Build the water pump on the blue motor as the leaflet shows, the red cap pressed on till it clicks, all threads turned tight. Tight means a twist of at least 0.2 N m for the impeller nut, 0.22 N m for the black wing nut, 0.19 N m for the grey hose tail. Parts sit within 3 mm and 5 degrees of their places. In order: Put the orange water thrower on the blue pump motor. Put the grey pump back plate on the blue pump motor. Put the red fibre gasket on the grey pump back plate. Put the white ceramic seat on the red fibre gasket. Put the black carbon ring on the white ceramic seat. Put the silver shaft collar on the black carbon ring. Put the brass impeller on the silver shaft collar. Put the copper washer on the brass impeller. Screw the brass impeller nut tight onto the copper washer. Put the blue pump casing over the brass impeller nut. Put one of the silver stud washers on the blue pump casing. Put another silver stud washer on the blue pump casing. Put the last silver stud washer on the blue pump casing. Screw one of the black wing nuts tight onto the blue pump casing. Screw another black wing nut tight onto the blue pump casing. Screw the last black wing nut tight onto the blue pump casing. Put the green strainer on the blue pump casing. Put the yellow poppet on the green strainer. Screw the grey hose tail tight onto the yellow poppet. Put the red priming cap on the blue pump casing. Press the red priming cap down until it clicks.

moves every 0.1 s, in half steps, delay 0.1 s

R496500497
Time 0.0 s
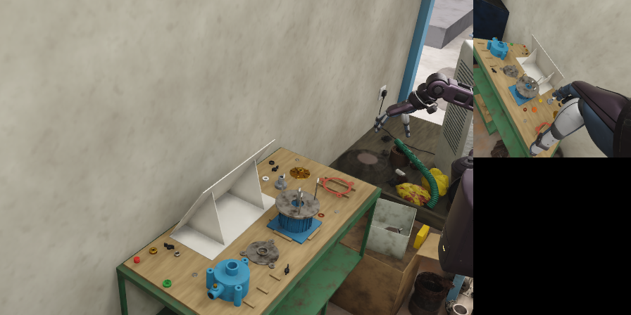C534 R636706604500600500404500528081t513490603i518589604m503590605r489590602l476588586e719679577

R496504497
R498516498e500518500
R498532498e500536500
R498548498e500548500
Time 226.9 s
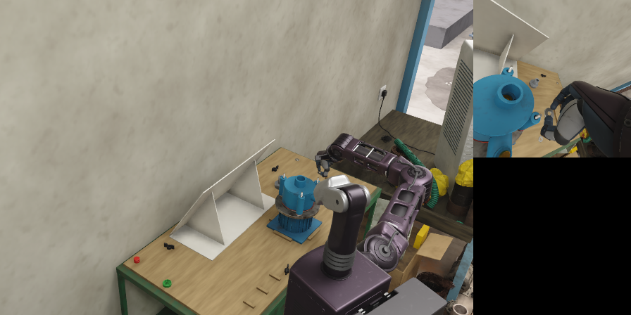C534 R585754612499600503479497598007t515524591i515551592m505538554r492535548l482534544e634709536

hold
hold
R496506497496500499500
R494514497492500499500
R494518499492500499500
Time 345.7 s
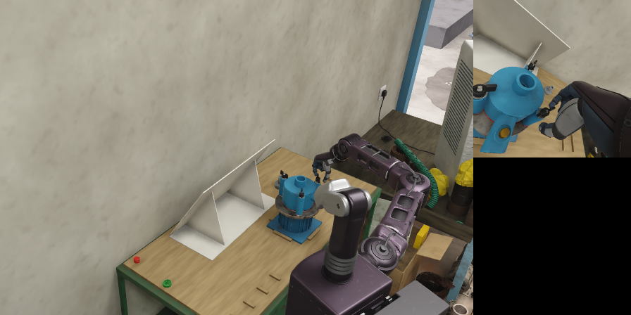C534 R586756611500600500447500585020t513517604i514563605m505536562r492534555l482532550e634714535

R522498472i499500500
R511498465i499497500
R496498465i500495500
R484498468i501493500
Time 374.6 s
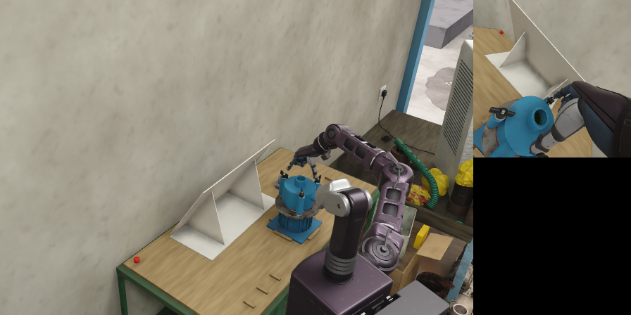C534 R568750607500600500412500547060t513490603i513588604m505537562r492534555l482533550e622710540

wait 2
R498486498t500508502i500496501
R498476498t500517502i500488501
R499478496t500516501i500488500
Rt500511500i500492499
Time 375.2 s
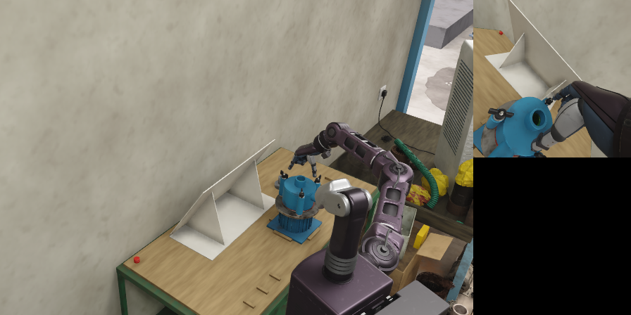C534 R568748607500600500412500547049t513497605i513581606m505537562r492534555l482533550e622709541

Rt500510499i500491499
Rt500512500i500488500
R498498498t500512500i500488500
Rt500510500i500489500
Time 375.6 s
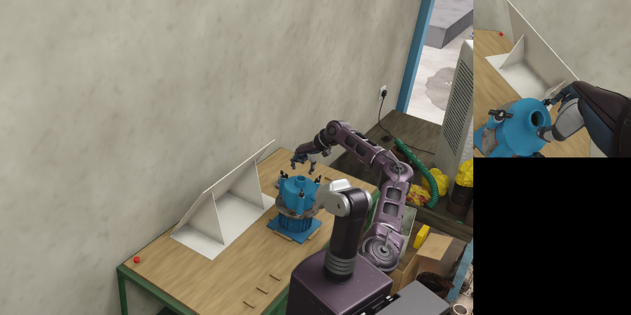C534 R568747607500600500412500547027t513513604i513567605m505537562r492534555l482533550e622709540

Rt500500499i500497500
Rt500501500i500497500 B500499501
Rt500501500i500498500 B501494502
Rt501507499i501493499m500500498r500500499l501500499 B502487505
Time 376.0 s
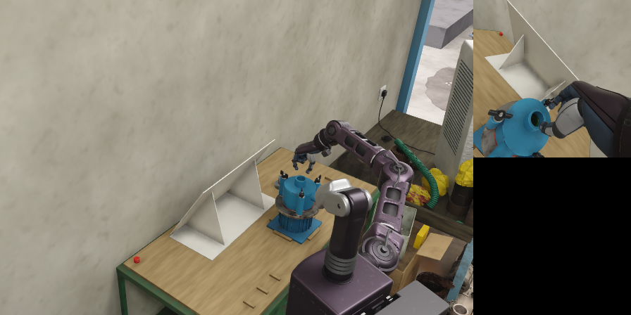C534 R567746607500600500412500547016t513519604i513559605m506537562r492534555l482533550e622709541

Rt500501500i500499500m499500500r500500501l501500500 B504479508
Rt500504499i500496499m500500499r499500500 B505472511
Rt499500501i499501501m500500501r500500501l500500501 B506465513
Rt500502500i500497500r500500499 B507459515
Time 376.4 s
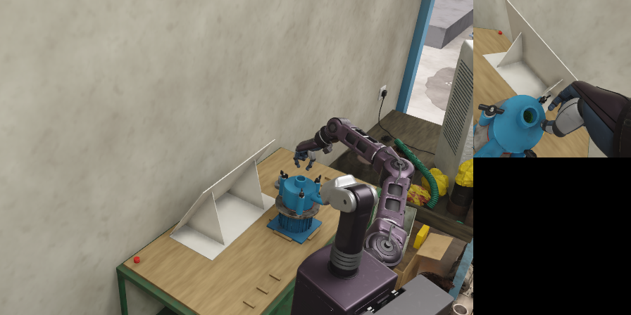C534 R569746612500600500411500545010t513523604i513555605m505536561r492534555l483533550e625709547

Rt500499500i500502500r500500501 B508455518
Rt500499500 B509450520
B510445521
B511442522
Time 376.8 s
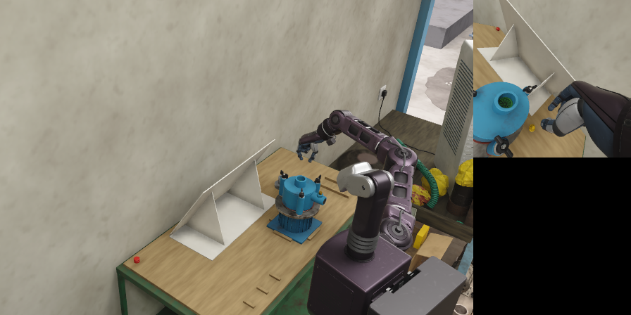C534 R573746625500600500408500540010t513523604i513555605m505536562r492534556l482533550e632709563

B511440523
Rr500500499 B511438524
B511438524
R499496496500500500500 B512438524
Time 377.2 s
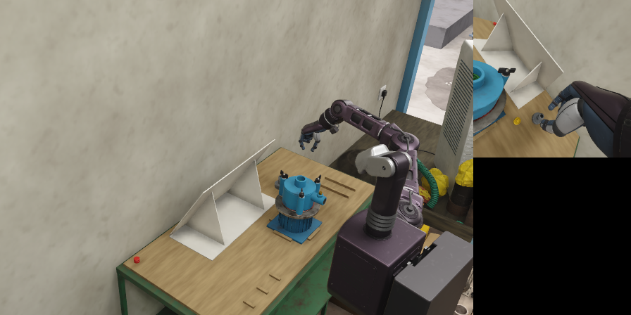C534 R577747644500600500406500534011t513523604i513556605m505537562r492534556l482533550e640709585

B511440523
R498500498 B511442522
B510445521
B509450520
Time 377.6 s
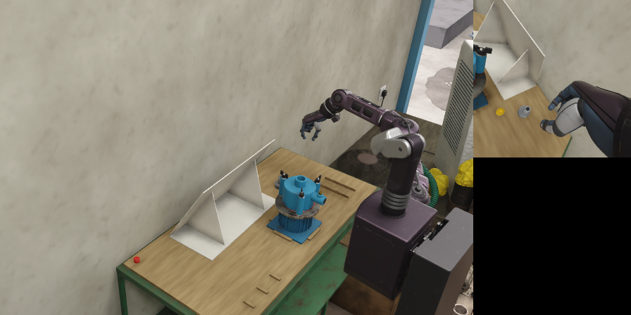C534 R580747663500600500404500528011t513523604i513556605m505537562r492534555l482533550e646709609

B508455518
B507460516
B506466513
B505472510
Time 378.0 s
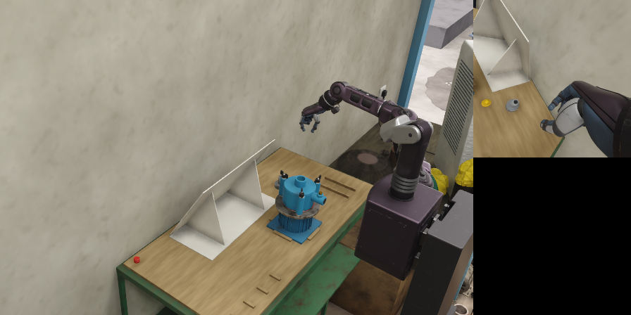C534 R581747677500600500403500523011t513523604i513556605m505537562r492534555l482533550e650709627

B504479508
B502487505
B501494502
hold
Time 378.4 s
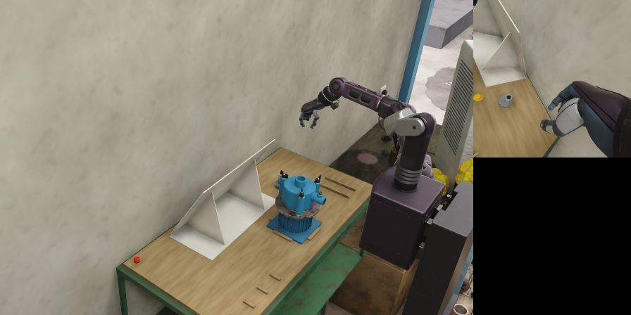C534 R582747685500600500402500520011t513523604i513556605m505537562r492534555l482533550e652709635

hold
hold
hold
R497518483500498500500
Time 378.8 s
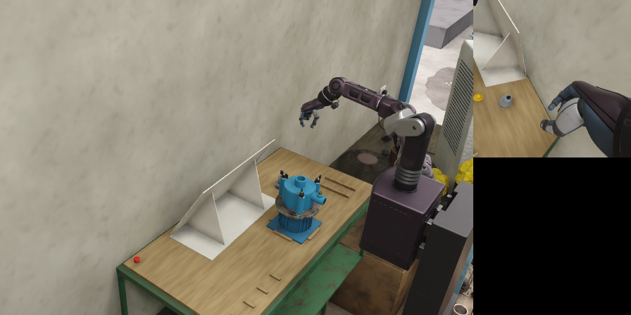C534 R582746684500600500402500520011t513523604i513556605m505537562r492534555l482533550e652709636

R491536464500494500500
R486560444500490500500
R482574434500488500500
R479584427500486500500
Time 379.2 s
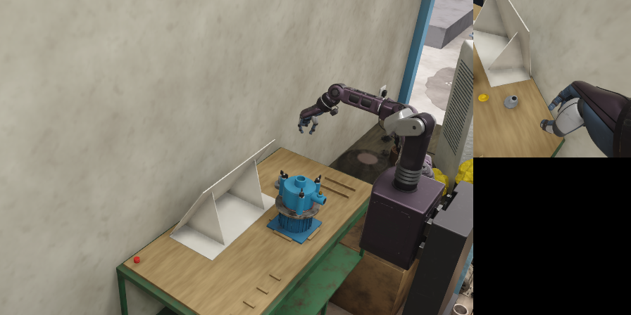C534 R580753679500600500401500517011t513523604i513556605m505537562r492534555l482533550e655711636

R478586425500486500500
R478588423500486500500e504522501
R478586423500486502500e498518502
R478584425500486502500
